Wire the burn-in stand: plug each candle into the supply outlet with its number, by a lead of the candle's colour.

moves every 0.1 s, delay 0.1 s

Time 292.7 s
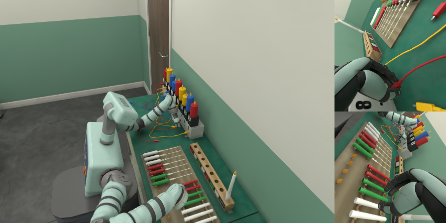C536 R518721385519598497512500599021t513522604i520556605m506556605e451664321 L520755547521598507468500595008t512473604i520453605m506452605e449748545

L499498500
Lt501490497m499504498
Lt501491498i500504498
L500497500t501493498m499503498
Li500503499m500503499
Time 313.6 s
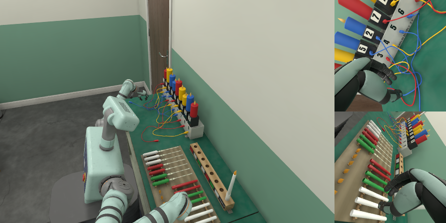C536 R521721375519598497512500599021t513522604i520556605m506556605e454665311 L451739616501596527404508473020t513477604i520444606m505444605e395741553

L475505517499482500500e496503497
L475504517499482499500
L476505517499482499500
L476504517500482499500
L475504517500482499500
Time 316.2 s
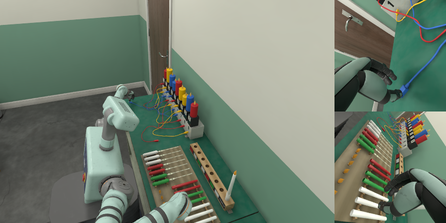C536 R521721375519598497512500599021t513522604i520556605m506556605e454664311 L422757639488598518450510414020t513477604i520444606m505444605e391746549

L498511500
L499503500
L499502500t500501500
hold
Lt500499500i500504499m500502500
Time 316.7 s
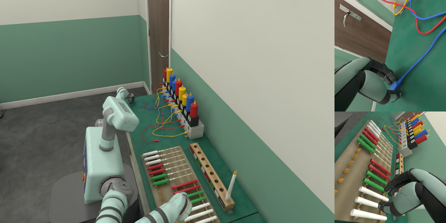C536 R521721375519598498512500599021t513522604i520556605m506556605e454664311 L421762639487597519452510413020t513477604i520444606m505444605e392748548

Lt500497500i500506499m500504500
Li500506500m500504500
Lt500496500m500504500
Li500503500m500504500
Lt500496500
Lt500496500i500501500
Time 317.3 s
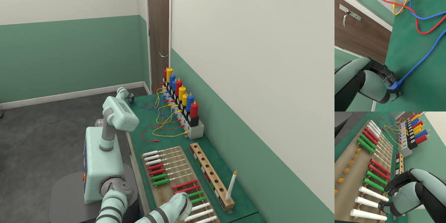C536 R521721375519598498512500599021t513522604i520556605m506556605e454665311 L421762639487597519452510413012t512474604i520450605m505449605e392748548

Lt501497499i499502499
Lt502488496i499506498m500505497
Lt503480492i498510496m500510495
Lt503478491i498510496m500510495
L500497500i498510496m499510495
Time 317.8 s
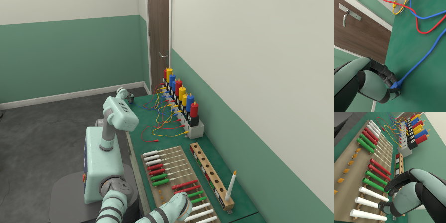C536 R521721375519598498512500599021t513522604i520556605m506556605e454665311 L421762639487597518452510413007t512472604i520453605m505451604e392748548

L500492500
L501482498500501500500t503482493i498509496m499509496
L503474495500503500500t502486495i498507497m500507497
L509473489500507500500
L516476483499511500500
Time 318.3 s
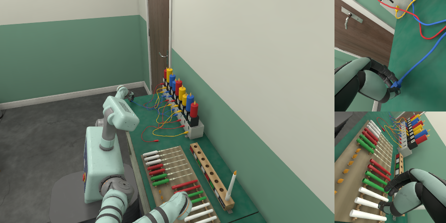C536 R521721375519598497512500599021t513522604i520556605m506556605e454665311 L422756639488597519451510414007t512472604i520452605m505452604e392746549

L521482478499515500500t502485495
L523487476499517500500t502482494i499509497m499508496
L524490475499518500500t502480492i499510496m499510495
L524492475499518500500t503479491i498511496
L524492475499518501500e504503499
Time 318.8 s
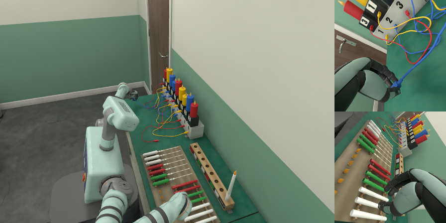C536 R521721375519598497512500599021t513522604i520556605m506556605e454664311 L433748628492598520429509430007t512471604i520452605m505452604e392746549

L524492474499517501500
L524492474499517500500t502480492
L524492475499518500500
L524492475499518500500t502481493m500509496
L524492475499518500500t502482493i499510496
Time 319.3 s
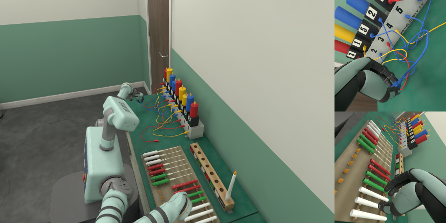C536 R521721375519598497512500599021t513522604i520556605m506556605e454665311 L447744614498598521410507457006t513471604i519452605m504452604e393746550

L525491475499518500500t501483493m500508496e508497504
L524492475499518500500t501484494i499509497
L524492475500518500500t501485495i498508497m500507497
L524491475500518500500
L524492475499517501500t501485495
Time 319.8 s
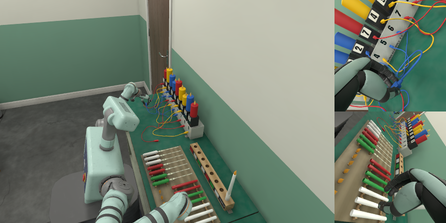C536 R521721375519598497512500599021t513522604i520556605m506556605e454665311 L462740599504598521400506492007t512472604i520452605m504452605e396742552

L524492475499517501500t501486495e513493506
L524492475500518500500i499507497m500506497e516495505
L524492476500518500500e515493506
L524492476500517500500t501485494i499508497m500507497e516492507
L524491475500517500500t502483493m500508496e518492506
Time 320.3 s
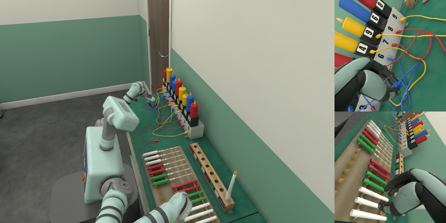C536 R521721375519598497512500599021t513522604i520556605m506556605e454664311 L474737587508598519403504522007t512472604i520452605m504452605e401739555

L523491475500518500500t502482493i498509496e519491505
L523491476499517500500t502480492i498511496m500510495e520490505
L523492476499517500500t502479491e522491504
L524492476500517500500t502479492e524491504
L524492476501517500500t502480492e526491503
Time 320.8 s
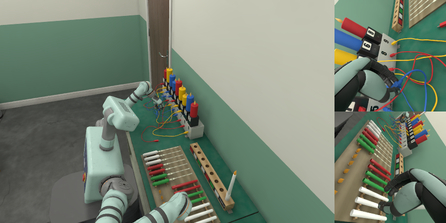C536 R521721375519598497512500599021t513522604i520556605m506556605e454664311 L488733574513598515415503552006t512471604i520453605m505452605e412734558

L524492475500517500500t502482493i498509496m499509496e528492501
L524491476500518500500t502484494i498508497m499508497e529491500
L523492476500518500500t502486495i498507497m499507497e530491498
L523493476500517500500t501487496i498506498e531492496
L524494476501517500500t501488496m500506497
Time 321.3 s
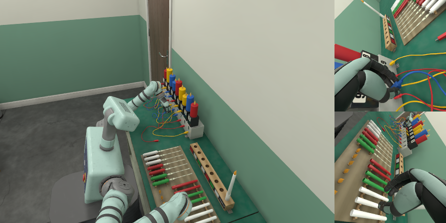C536 R521721375519598497512500599021t513522604i520556605m506556605e454665311 L502730561516598511437501578007t512472604i520453605m505452605e426728559

L524498476501517500500
L523502477500516500500t501488497i499506498
L523505482500513500500t502487496
L521506488500510499500t502486495i499507497m500507497
L516505495500505499500t502487496i499506498m500506498
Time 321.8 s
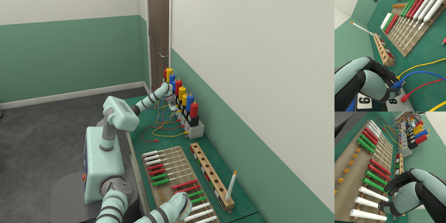C536 R521721375519598497512500599021t513522604i520556605m506556605e454664311 L517731548518598507465500594007t512472604i520453605m505452605e445725554

L510502500
L504500501t501490497i499504498m499505498
L500499500501500500500t501493498i499503499m499504498
Lt501494498
hold
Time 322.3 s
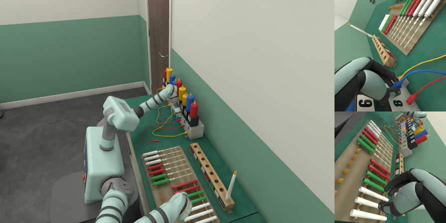C536 R521721375519598497512500599021t513522604i520556605m506556605e453664311 L521732547518598507468500595007t512472604i521453605m506451605e448725552

Lt501492498
Lt501490497i499505498
L498498501t501489497m500505498
hold
hold
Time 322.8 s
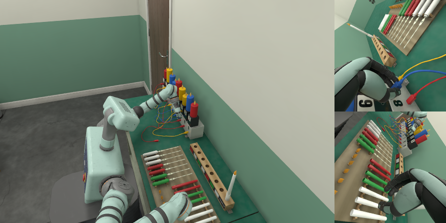C536 R521721375519598497512500599021t513522604i520556605m506556605e454664311 L521732548519598507468499595008t512473604i520453605m505452605e448725552

L499499500t502489497
hold
hold
L504498500t501491497m499505498
L508498501499499500500
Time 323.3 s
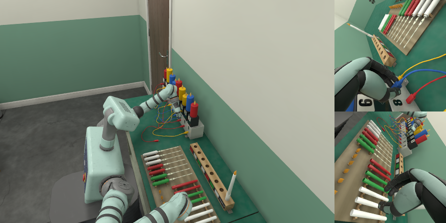C536 R521721375519598497512500599021t513522604i520556605m506556605e454664311 L521732548518598507468500595007t513472604i521453605m506452605e448725552

L510498502499498501500i499504499
L510498502500498501500e515497492
L508498501t501489497i498505498
L505498501t502487496i498506497m500506497
L503498502t502484495i498508497m500507497
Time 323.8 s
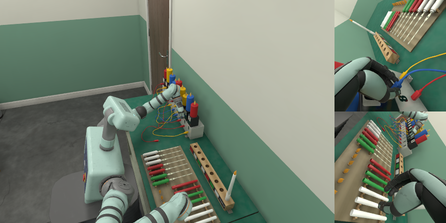C536 R521721375519598497512500599021t513522604i520556605m506556605e454664311 L527732549517598506466500594007t513472604i520453605m505452605e453723549

L502498501t502484494m499508496
L502498501500502500500
L503499502500504499500t501483494i498509497m499509496
L502499501500503499500t501481493i498511496
L501499501t500479492i497513495m500511495
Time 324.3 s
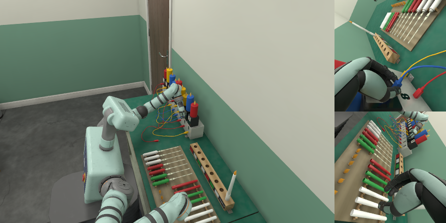C536 R521721375519598498512500599021t513522604i520556605m506556605e454664311 L528732549518598506469500595007t515471604i520452606m505452605e456721548

Lt500478491m499511494
Lm499511494
Lt500475488i497516493m499513493
L500500501t503464477i496523488m499519488
L499499500t503462476i496524487m499520487
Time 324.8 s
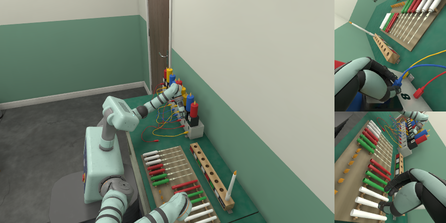C536 R521721375519598498512500599021t513522604i520556605m506556605e454664311 L528732549518598506469500595006t515470604i519451606m505452605e456721548

L500499501t503462476i495525487m498521487
L501499501500501500500
L502499502501503499500
L504499503501505498500
L504500504501505496500
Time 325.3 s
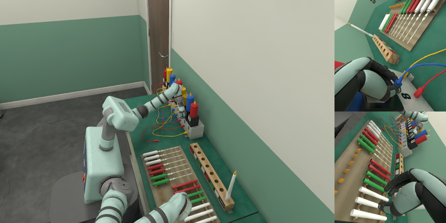C536 R521721375519598498512500599021t513522604i520556605m506556605e454664311 L529732550519598506472500596005t515470604i521452606m505453605e457721548

L504500504501505495500
L505500504501503496500t501462476i494524487
L506501504501502497500t503461474
L506502504
hold
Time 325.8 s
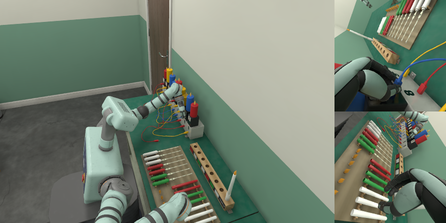C536 R521721375519598498512500599021t513522604i520556605m506556605e454664311 L530732551525597505479500598004t518469603i521451606m505452605e458720547

hold
hold
L500499501
L497499500
hold
hold
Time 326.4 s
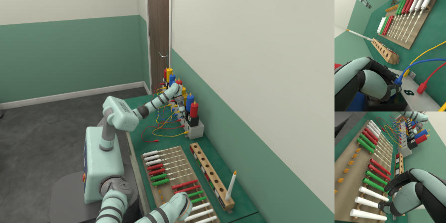C536 R521721375519598498512500599021t513522604i520556605m506556605e454664311 L530732550525597505479500598004t517469603i520451606m505452605e458721547

hold
Lt501478490i497513495m499511494
Lt501500500i500501500m500501500
L498498500t500501500i500499500m500499500
Lt500501500i500499500m501499500
Lt500501499i500498499m500498499
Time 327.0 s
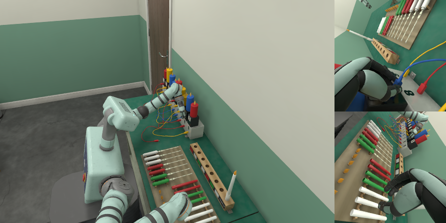C536 R521721375519598498512500599021t513522604i520556605m506556605e454664311 L530732550526597505479500598008t517471604i520449607m505451606e457721547

Lt500502499i500498499m500498499
Lt498506500i500494499m500494499
Lt497505501i500496500m500495500
L499499500t496503501i500498500
Lm500499501
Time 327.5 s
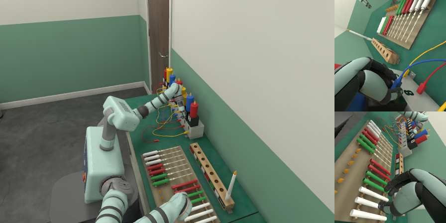C536 R521721375519598498512500599021t513522604i520556605m506556605e453664311 L530732550526597505479500598018t516476604i520444605m505445605e457721547

hold
hold
L498496500t499501500
L497493499m500499500
L493489497
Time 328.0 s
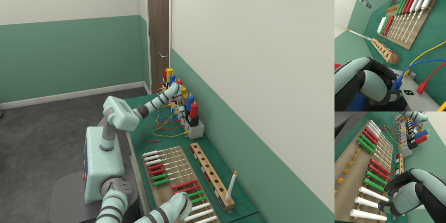C536 R521721375519598498512500599021t513522604i520556605m506556605e453664311 L530731551526597505479500598020t513477604i520444606m505444606e457721548

L486483495
L477483491499500500500
L468490485498501501500
L462500481497501501500e470516512
L460510479497501501500e467523508
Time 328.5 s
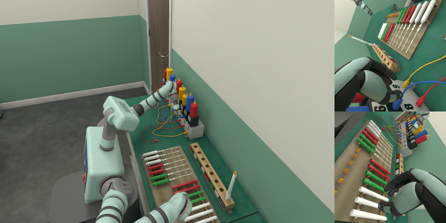C536 R521721375519598498512500599021t513522604i520556605m506556605e453664311 L516726544525597504479501598021t513478604i520444606m505443606e445723554

L460517478496502502500e466525505
L460519477496502502500
L461520478496502501500
L461520478496502501500
L460521478497501502500e466524494
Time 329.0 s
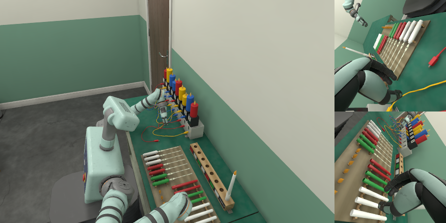C536 R521721375519598498512500599021t513522604i520556605m506556605e454664311 L497735533524597499482506598021t513478604i520444606m505443606e429734556

L460521478497501502500e467525491
L465521479497502502500
L473521483497501502500
L482519488498501501500
L492514493
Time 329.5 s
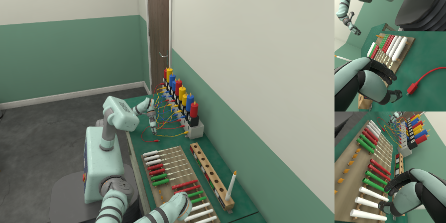C536 R521721375519598498512500599021t513522604i520556605m506556605e454664311 L479747523522597494483510598021t513478604i520444606m505443606e411746551

L498508497
hold
hold
hold
L500506499
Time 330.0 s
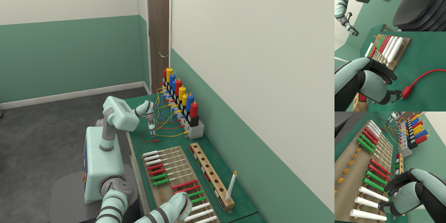C536 R521721375519598497512500599021t513522604i520556605m506556605e454664311 L478751522521597493484510598021t513478604i520444606m505443606e408750549

L503515499500499500500e502514489
L505521498500498500500e503518485
L505524498e503518484
L503518498
L502510499
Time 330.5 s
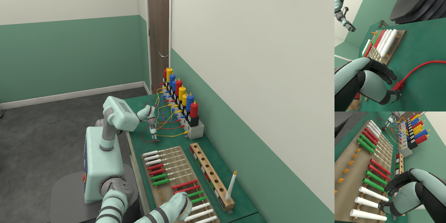C536 R521721375519598497512500599021t513522604i520556605m506556605e454664311 L481761521521598494482510598021t513478604i520444606m505443606e409756543

L501504500
Lt500498501i500504500m500504500
Lt500496501i500506500m500506500
Li500506500
Lt500494500m500505500
